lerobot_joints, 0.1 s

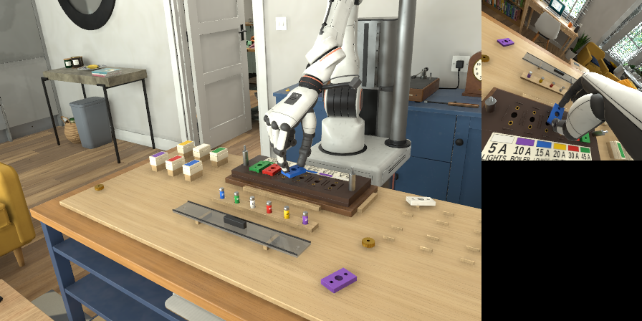R joints -17 -15 132 -47 39 48, 519 80 938, 3 -2 -100, 97 -25 4, 19, tips 22 39 175, 23 95 177, 9 64 90, -14 61 79, -32 60 72. Torso joints 407. Base. Camera 1372 619 1358, -71 -60 -37, -62 78 -7
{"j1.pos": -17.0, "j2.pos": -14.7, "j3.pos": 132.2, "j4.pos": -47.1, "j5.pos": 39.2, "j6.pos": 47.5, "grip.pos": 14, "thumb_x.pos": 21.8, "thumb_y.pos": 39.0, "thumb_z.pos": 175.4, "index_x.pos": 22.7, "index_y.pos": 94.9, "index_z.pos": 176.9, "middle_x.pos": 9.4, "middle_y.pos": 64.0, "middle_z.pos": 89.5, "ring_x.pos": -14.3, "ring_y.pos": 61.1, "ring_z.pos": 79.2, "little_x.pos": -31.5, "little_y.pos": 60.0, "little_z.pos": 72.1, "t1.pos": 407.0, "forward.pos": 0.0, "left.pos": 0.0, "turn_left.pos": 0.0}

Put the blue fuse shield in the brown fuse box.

{"j1.pos": -15.2, "j2.pos": -17.1, "j3.pos": 134.5, "j4.pos": -37.9, "j5.pos": 33.8, "j6.pos": 34.9, "grip.pos": 3, "thumb_x.pos": 23.7, "thumb_y.pos": 57.0, "thumb_z.pos": 170.4, "index_x.pos": 24.6, "index_y.pos": 77.9, "index_z.pos": 171.9, "middle_x.pos": 9.4, "middle_y.pos": 64.1, "middle_z.pos": 89.4, "ring_x.pos": -14.5, "ring_y.pos": 61.4, "ring_z.pos": 78.6, "little_x.pos": -30.7, "little_y.pos": 59.4, "little_z.pos": 72.8, "t1.pos": 407.0, "forward.pos": 0.0, "left.pos": 0.0, "turn_left.pos": 0.0}
